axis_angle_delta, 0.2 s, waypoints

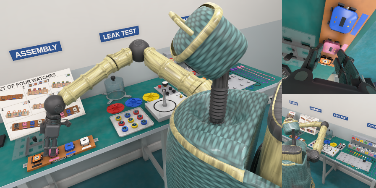R 730 227 827, 19 34 -92, -87 50 0, 45. Base. Camera -85 486 1459, 56 -67 -49, -80 -59 -11

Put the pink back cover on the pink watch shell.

position: 0.0 0.0 -0.1; rotation: 0.44 0.89 0.07 0.1; gripper: 6.0
base: 0.0 0.0 0.0
